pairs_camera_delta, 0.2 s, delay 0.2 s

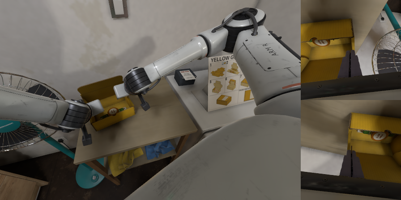R -120 -33 569, -33 9 94, -88 33 -34, 2. L -281 56 514, -35 8 93, -85 40 -35, 2. Base. Head -33 46. Camera 1368, 0 -70 -72

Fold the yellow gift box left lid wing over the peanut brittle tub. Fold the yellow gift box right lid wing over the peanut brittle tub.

R: position x=+1 y=+6 z=+10 rotation rx=+6.1 ry=-3.6 rz=-0.6 grip=-1 | L: position x=-6 y=+7 z=+10 rotation rx=+4.5 ry=-2.1 rz=+4.7 grip=-2 | base forward=+0 left=+0 turn_left=+0.0 | head pan=-0.1 tilt=+0.0
